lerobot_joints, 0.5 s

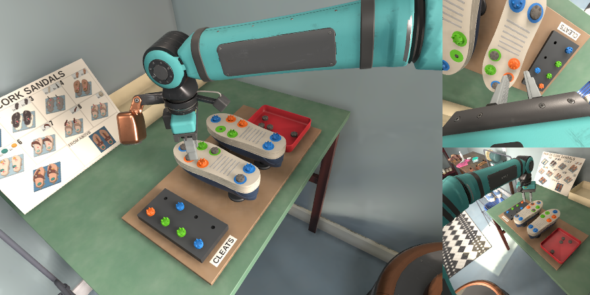R joints -28 15 85 0 79 -22, 724 355 159, 0 -1 -100, -77 64 0, 32. Camera 280 603 610, 59 -44 -67, -67 -74 -10
{"j1.pos": -28.3, "j2.pos": 15.4, "j3.pos": 85.2, "j4.pos": -0.3, "j5.pos": 79.3, "j6.pos": -21.9, "grip.pos": 29}

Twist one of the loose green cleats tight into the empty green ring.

{"j1.pos": -36.8, "j2.pos": 20.3, "j3.pos": 83.8, "j4.pos": -0.3, "j5.pos": 75.9, "j6.pos": -18.9, "grip.pos": 29}
